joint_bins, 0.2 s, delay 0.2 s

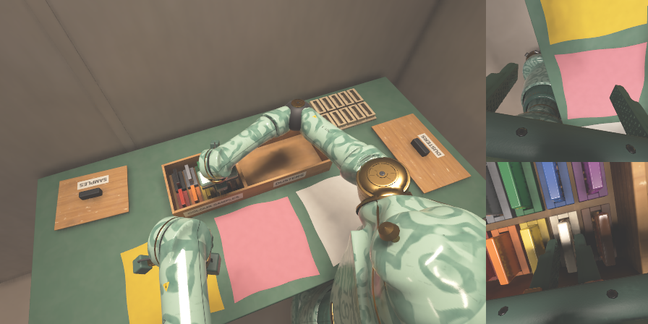R joints 82 58 -71 109 111 -125 156, 507 -346 67, 11 -23 -97, -91 -42 0, 19. L joints 133 4 -101 81 156 -106 106, 475 -31 256, 0 0 -100, 0 -100 0, 110. Torso joints 248. Base. Camera 356 78 870, 8 -54 -84, -99 -9 -4

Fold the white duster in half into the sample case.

141 129 125 129 144 118 134 43 128 128 128 128 128 128 128 255 128 128 128 128
